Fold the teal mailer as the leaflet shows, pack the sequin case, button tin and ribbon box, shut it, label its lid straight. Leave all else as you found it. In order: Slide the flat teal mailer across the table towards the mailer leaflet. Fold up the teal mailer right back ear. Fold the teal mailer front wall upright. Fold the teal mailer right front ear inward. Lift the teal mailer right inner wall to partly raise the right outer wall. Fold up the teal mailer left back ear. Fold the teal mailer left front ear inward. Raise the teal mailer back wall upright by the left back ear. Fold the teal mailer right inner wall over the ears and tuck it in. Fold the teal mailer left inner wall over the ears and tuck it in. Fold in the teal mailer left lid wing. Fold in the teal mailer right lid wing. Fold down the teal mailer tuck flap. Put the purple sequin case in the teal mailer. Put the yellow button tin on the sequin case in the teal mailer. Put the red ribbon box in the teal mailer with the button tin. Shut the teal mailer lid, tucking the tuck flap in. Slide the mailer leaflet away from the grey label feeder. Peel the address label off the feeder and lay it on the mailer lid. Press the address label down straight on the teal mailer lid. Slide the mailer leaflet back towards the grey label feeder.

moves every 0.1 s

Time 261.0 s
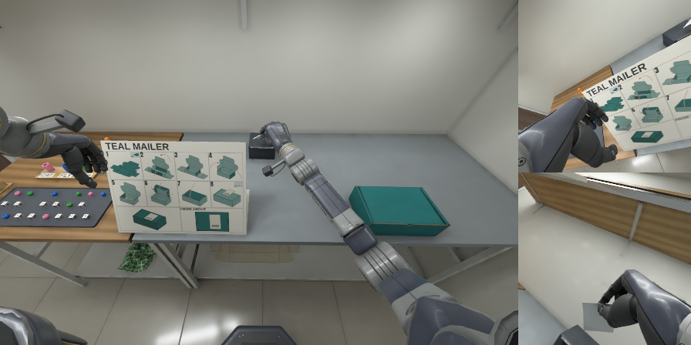C546 R502603402460550577477413544000t514542623i517550625m506545563r490543556l478542551e570617288 L400582331504600494524493403043t515482624i521424626m504424625r488425622l472422609e374577255

L501459499m500501500e493448495
L501480499t500489498i500507499m500503499e498475497
R501499499 Lt500498500i500502500m500501500e500497501
Lt500492499i500505499m500504500
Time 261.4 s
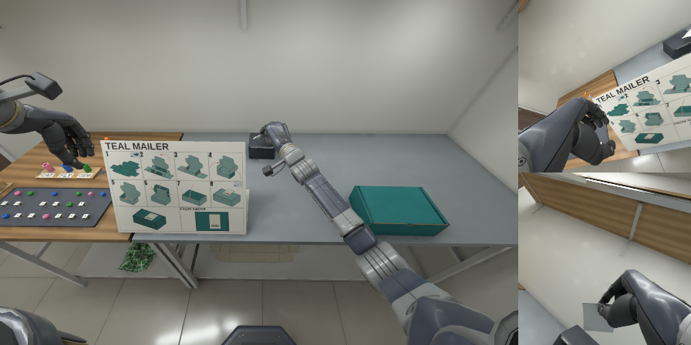C545 R502603403459550577477413544000t514542623i517550625m506545563r490543556l478542551e570617288 L400571331504600494524493403030t515474623i521430625m504427625r487427622l472425609e372563253

Lt500505501i500497500m500500501
L501499499 B500497498
B498489492
B496477482
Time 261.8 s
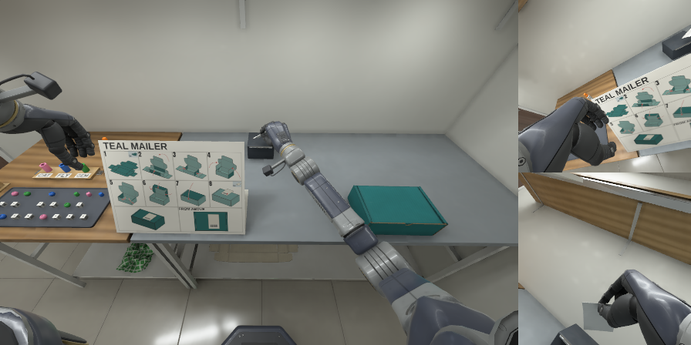C546 R502603402460550577477413544000t514542623i517550625m506545563r490543556l478542551e572617288 L400571331505600494524493403036t515478624i521428625m504428626r487427622l472425609e374563253

R505499499500500500500t505525488 B494464473
B492454466
B490446460
R502499498 B489441456
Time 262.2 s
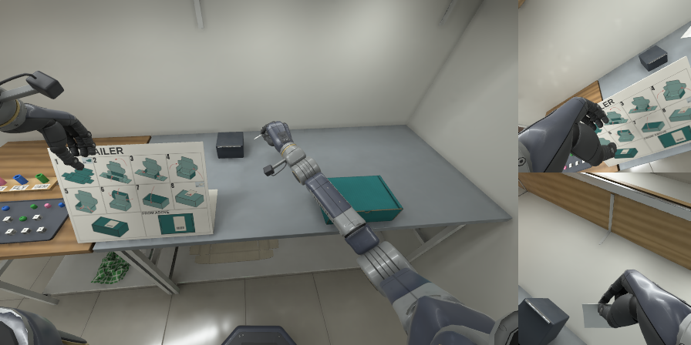C546 R503603402460550577477413545000t514542623i517550625m506545563r490543556l478542551e571616287 L401571331504600494523493403036t515479624i521427625m504428626r487427622l472425609e373563253

B489439454
B489439453
B489440454
B489445458
